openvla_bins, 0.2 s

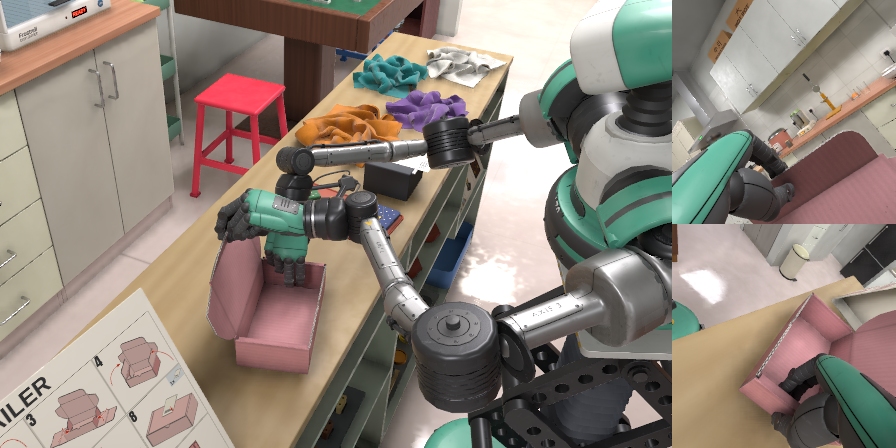R -76 98 1284, -5 72 69, -7 69 -72, 4, tips 15 38 123, 23 57 124, 6 56 123, -10 43 56, -22 42 50. L -171 16 1088, -73 52 45, 68 63 37, 0, tips 14 -43 123, 19 -55 125, 7 -55 126, -10 -41 57, -21 -41 51. Base. Camera 873, 5 -80 -59

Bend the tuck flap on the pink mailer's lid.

128 128 128 128 128 128 0 128 128 128 128 128 128 128 128 128 128 128 128 128 128 128 124 136 134 129 119 141 0 128 129 129 128 129 127 128 129 127 128 126 127 128 127 127 128 128 128
